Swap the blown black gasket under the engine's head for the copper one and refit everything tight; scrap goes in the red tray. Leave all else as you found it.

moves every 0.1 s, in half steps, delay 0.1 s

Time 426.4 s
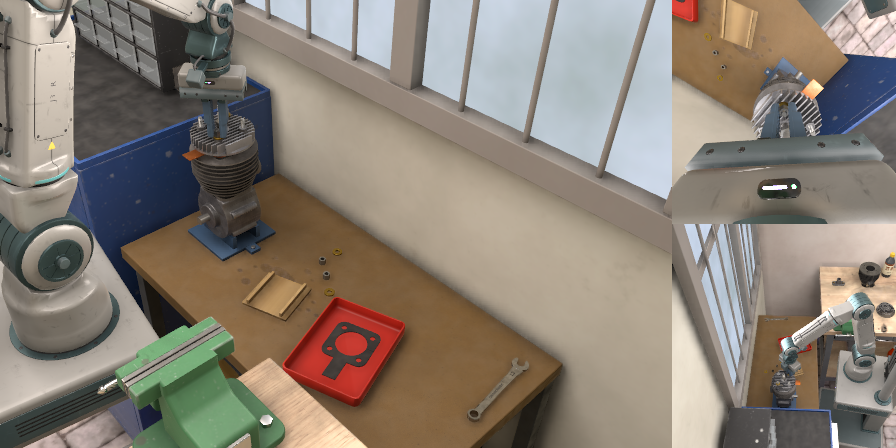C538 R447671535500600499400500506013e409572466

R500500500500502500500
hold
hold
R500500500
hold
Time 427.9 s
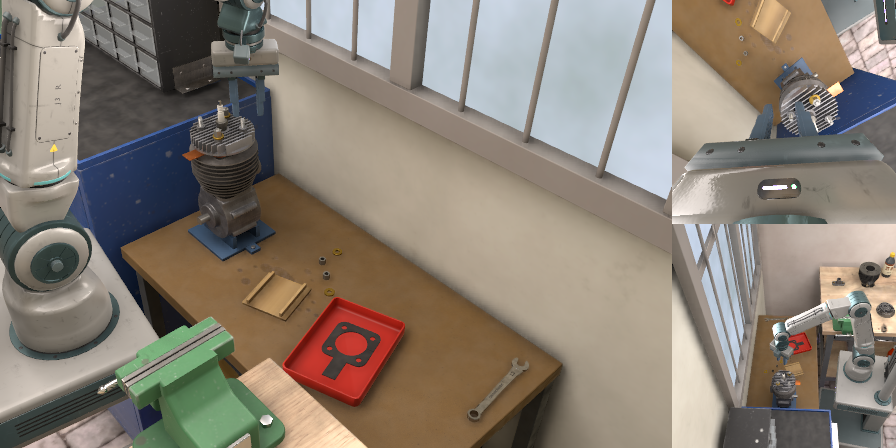C538 R465660533500600500402500482032e415573466

R602536491501462498500
R594550491501462498500
R583558491501462498500
R571570493500462500500
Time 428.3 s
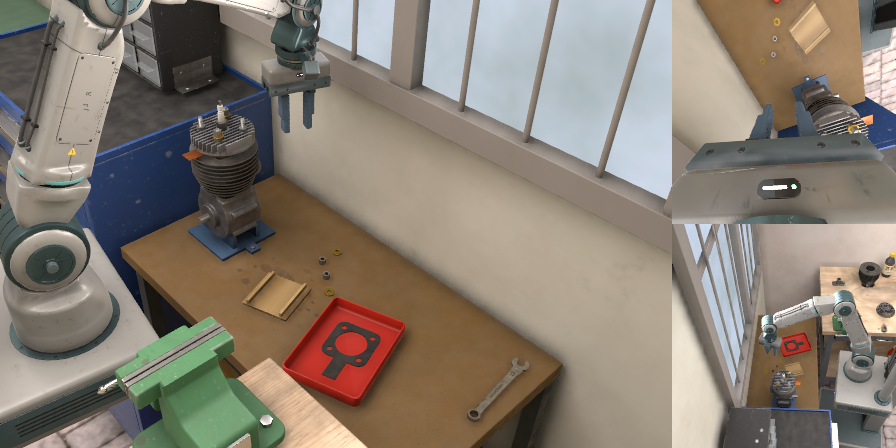C538 R486667531500600500410500456032e429578471

R562580496501460498500
R549592495501460498500e565540510
R538598496501462498500
R527604496500464500500
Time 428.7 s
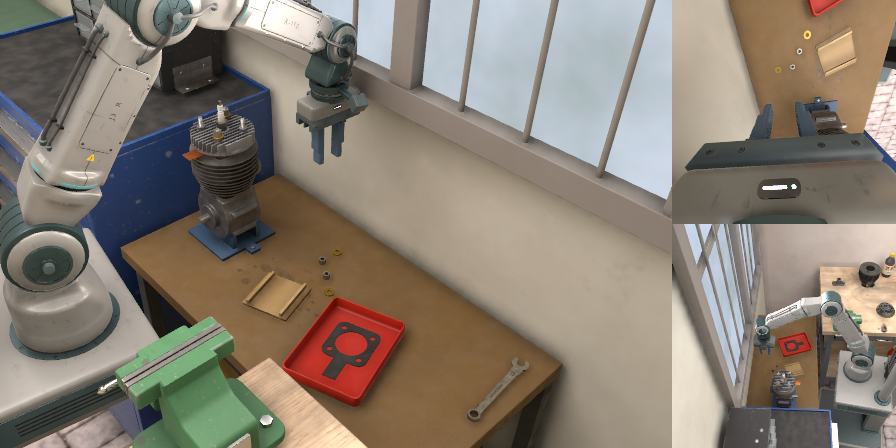C538 R498680530500600500423500436032e442586474

R517608500500466500500
R508612501501466498500
R504612500503468499500
R501610498503470499500
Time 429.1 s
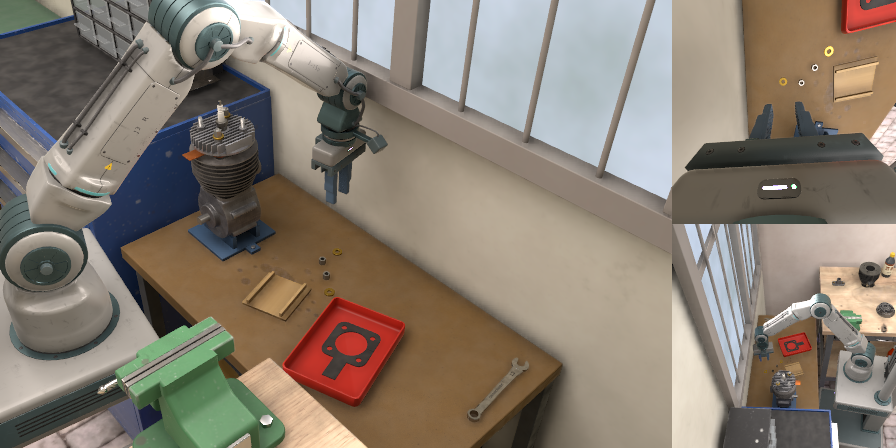C538 R503705530500600499445499417032e454595478

R501606498500472500500e547556516
R500592500500476500500e541552516
R500574500500482500500e531542514
R500546500501490498500e515526510
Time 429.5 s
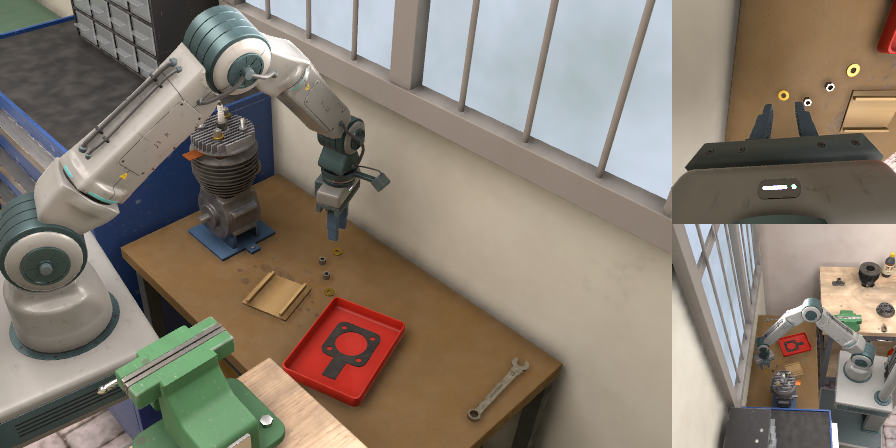C538 R503725530499600500461499408032e463606481

R498524499
R500510500
R500504500
hold
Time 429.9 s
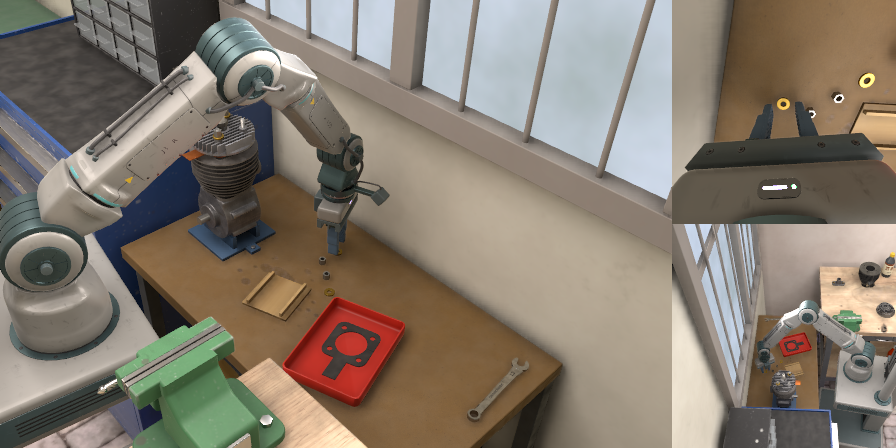C538 R503733529500600500467500406032e465610483

hold
hold
R500508500
R502516501
R502520501
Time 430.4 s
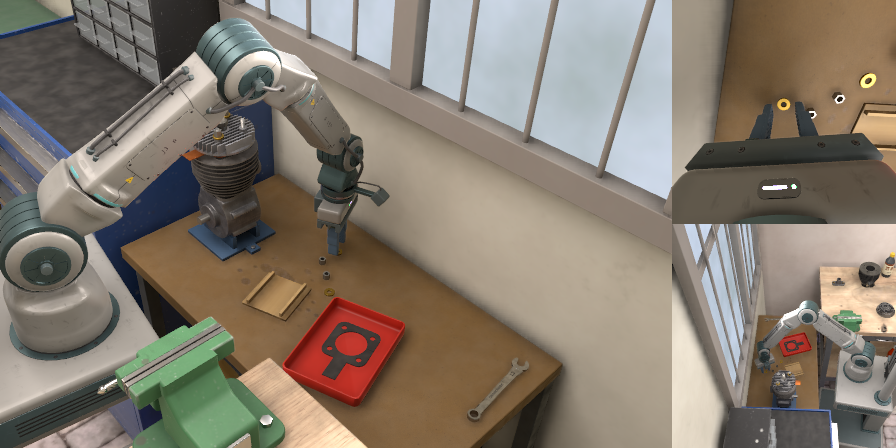C538 R503734530500600500467500406032e465611483

R502518501
hold
hold
R500502500500500500486
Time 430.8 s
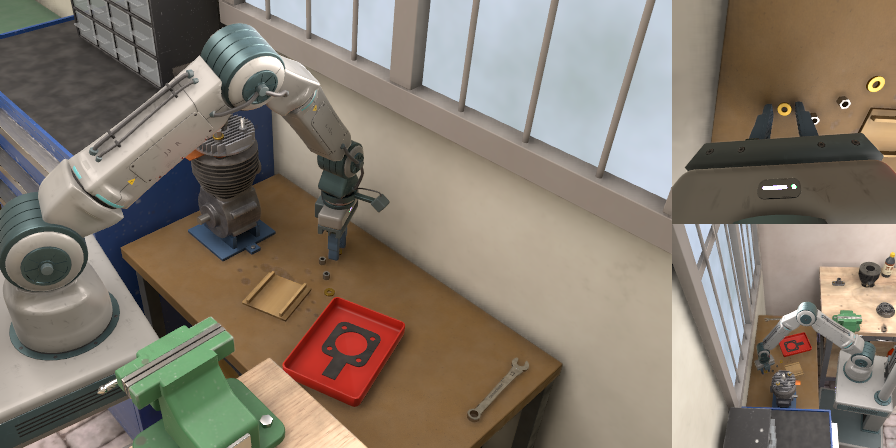C538 R503737530500600500467500406032e467613484

hold
hold
hold
hold
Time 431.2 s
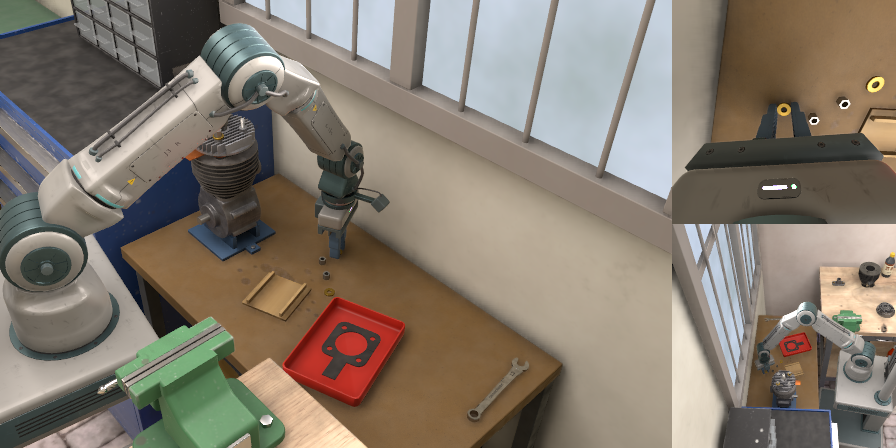C538 R503737530500600500467500406020e467613484

R498502499500500500497
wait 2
R500488500
R498468499500498500500
R496438500500488500500
R492416503500480500500
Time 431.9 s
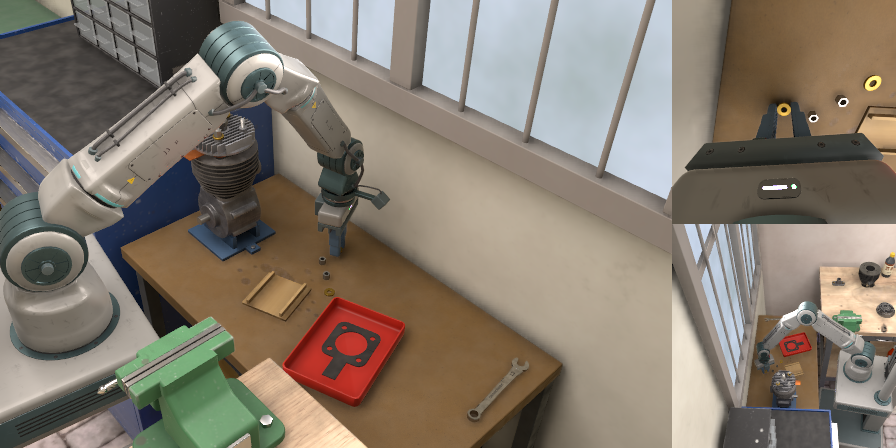C538 R503735530500600500467500406020e465611484

R485400505500474500500
R479394505500472500500e465444463
R474392507500470500500
R474392507500472500500
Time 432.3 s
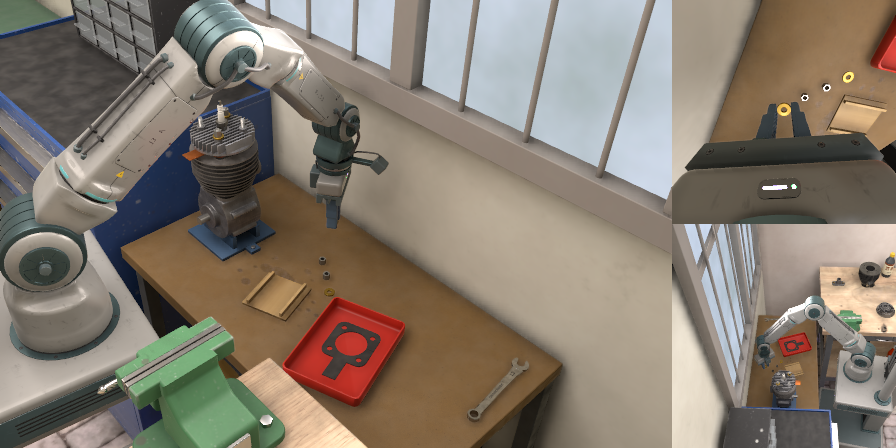C538 R500716531500600500483500401020e459600478

R470394510499474502500
R466396510499474502500
R463398513500472500500
R456400515500470500500
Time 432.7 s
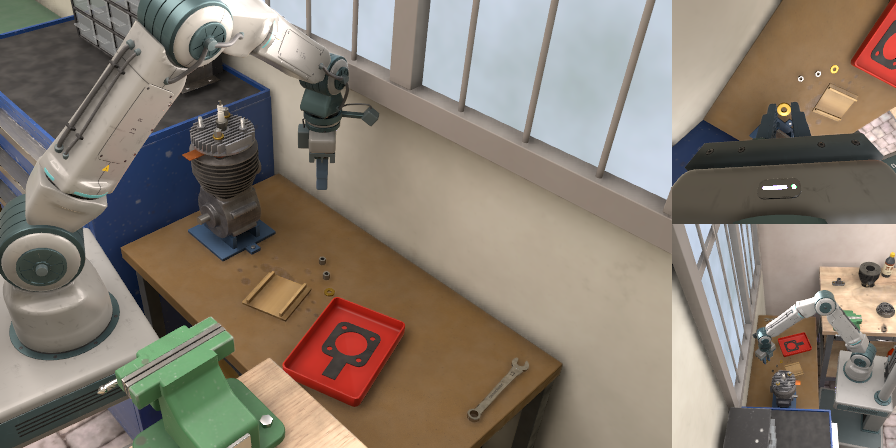C538 R494694532500600500503500400020e450590472

R449404516500468500500
R441410518500466500500
R434418521500464500500e455472483
R424430524499464502500
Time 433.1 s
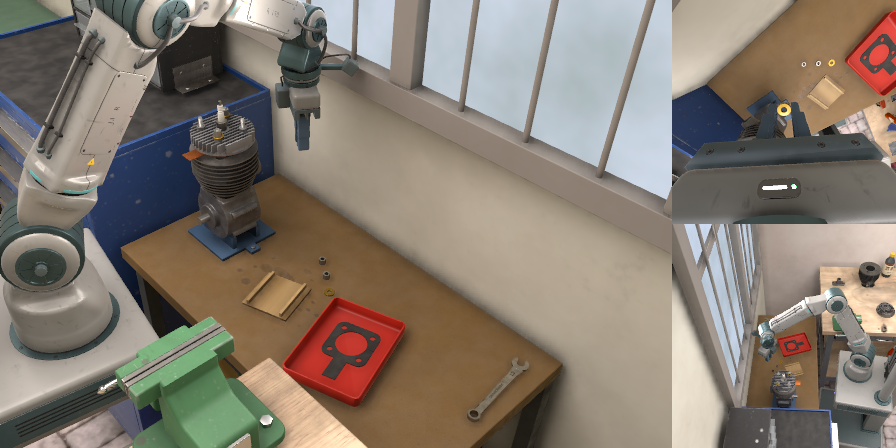C538 R484674536501600500525500403020e439582468

R418448524499462502500
R413464526500462500500
R414486527500464500500
R427506523499468502500
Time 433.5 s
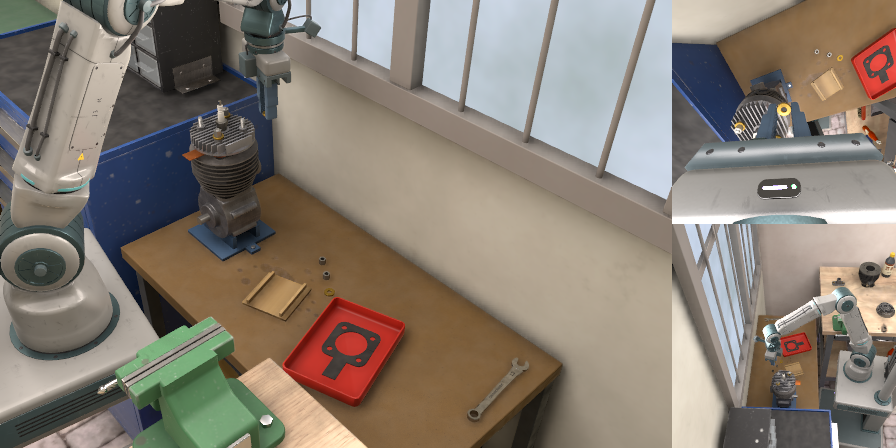C538 R468662541501600500550500413020e430577466

R456522515499478502500
R481526505500488500500
R496520500
hold
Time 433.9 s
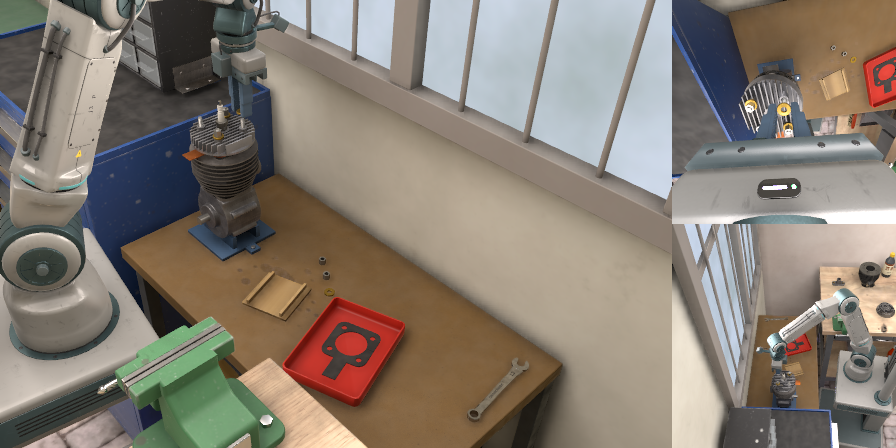C538 R458665544500600500563500423020e427577467

R502502501
hold
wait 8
R500502500
R500506500
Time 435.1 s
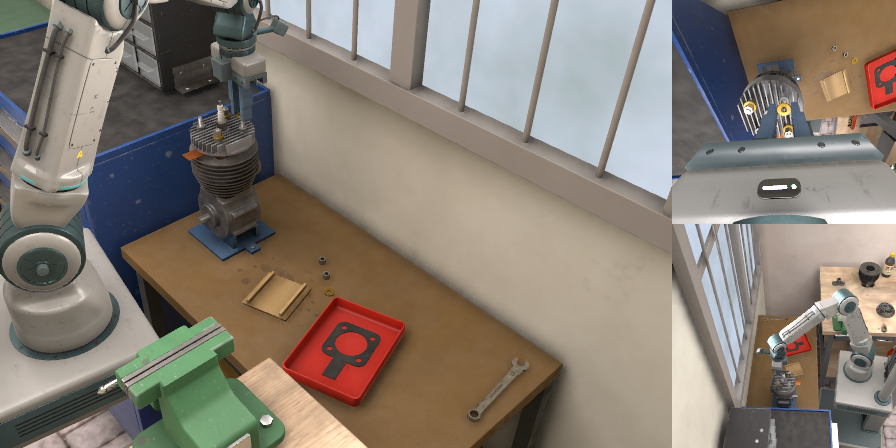C538 R458667544500600500564500423020e428577467

R500508500
R501510498
R501510498
R500512500
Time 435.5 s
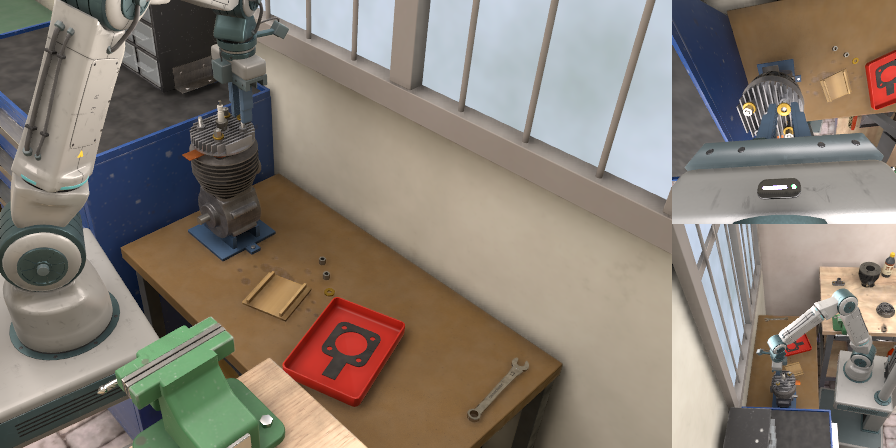C538 R458668544500600500564500423020e428577468

R500512500
R500512500
R500512500
R500512500
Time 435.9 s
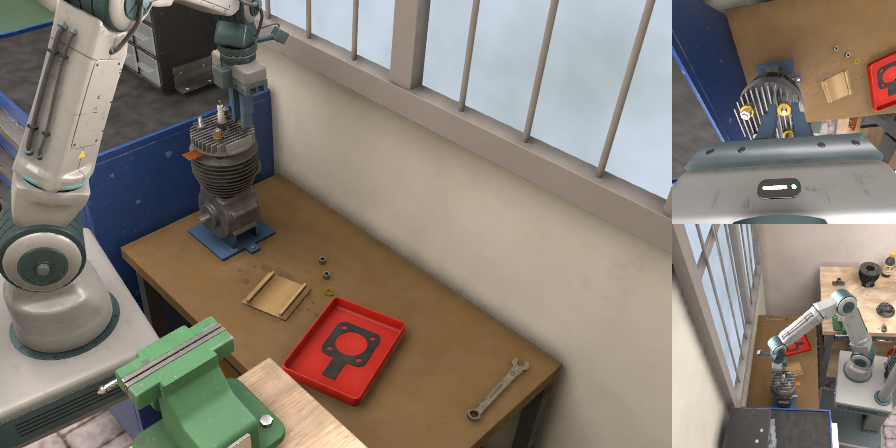C538 R458670544500600500564500423020e429578468

R500512500
R500510500
R500506500
R500500500
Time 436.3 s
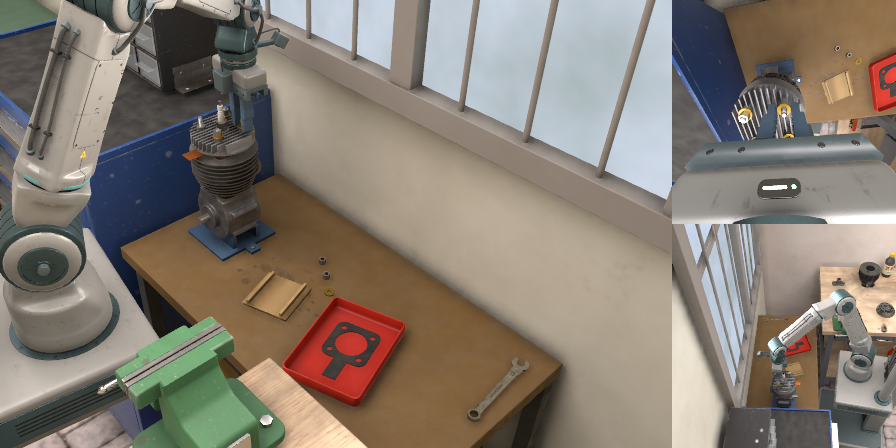C538 R458672544500600500564500423020e430578469

hold
hold
hold
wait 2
R500500500500500500510
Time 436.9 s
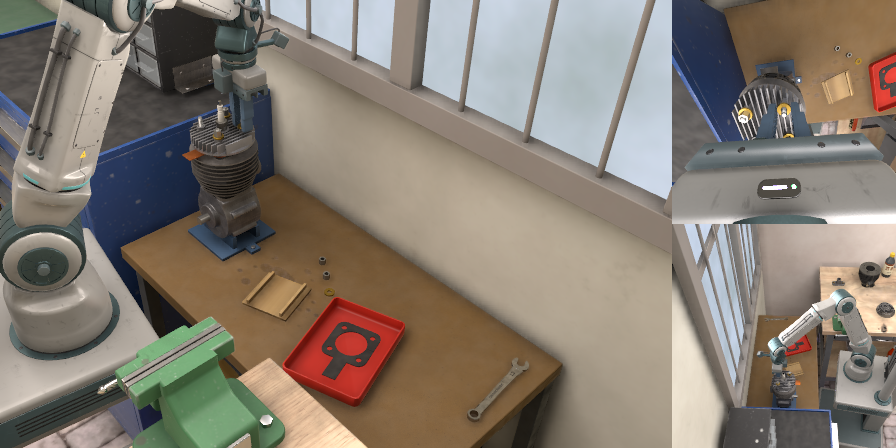C538 R458672544500600500564500423020e430578469

hold
hold
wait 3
R500484500
R503466499502498501500
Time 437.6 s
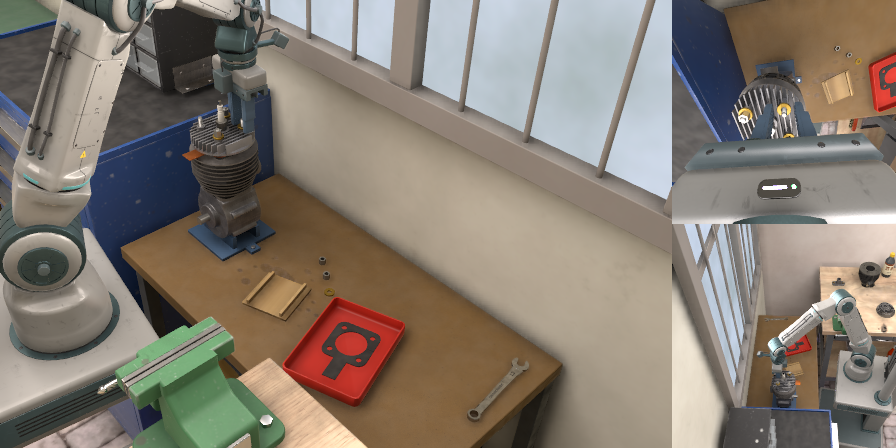C538 R458672544500600500564500423030e430578469

R505444498502490501500
R514436491500478500496
R542450474500464500500
R573476456500454500500
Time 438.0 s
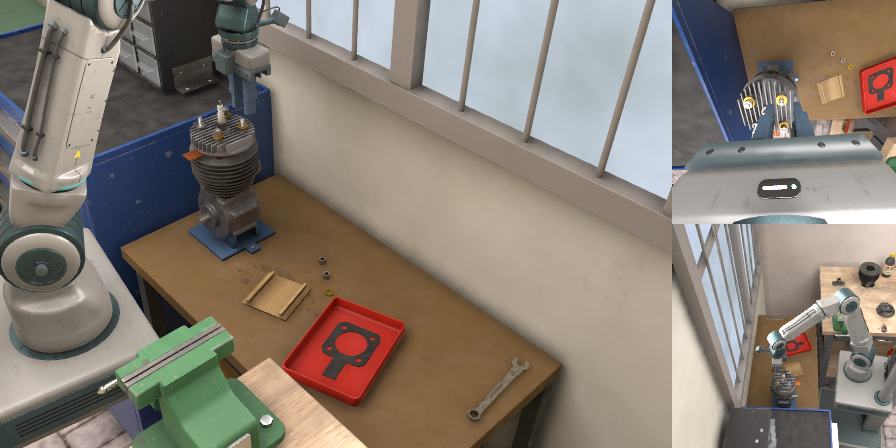C538 R459663544500600500569500428026e427576466

R593504444500450500500
R593524444500448500500
R587542448500444500500
R581556452501442498500e561526475
